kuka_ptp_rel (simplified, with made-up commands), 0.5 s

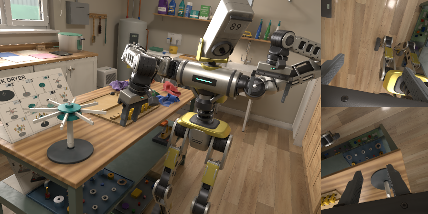R joints 108 10 -101 56 -79 105 -39, 543 -114 277, -4 -24 -97, 99 -14 0, 46. L joints 26 124 21 131 -34 100 -135, 200 276 387, 0 0 -100, 0 -100 0, 110. Torso joints 411. Base. Camera 1153 297 631, -84 -41 -37, -47 87 11

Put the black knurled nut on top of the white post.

R: PTP_REL {A1 -0.18, A2 -0.27, A3 -0.07, A4 -0.67, A5 -0.07, A6 -0.01, A7 -0.41}
L: PTP_REL {A1 -0.51, A2 0.17, A3 0.07, A4 -0.17, A5 -0.15, A6 -0.22, A7 -0.16}
SET_base({forward -137.7, left 0.0, turn_left -0.10})
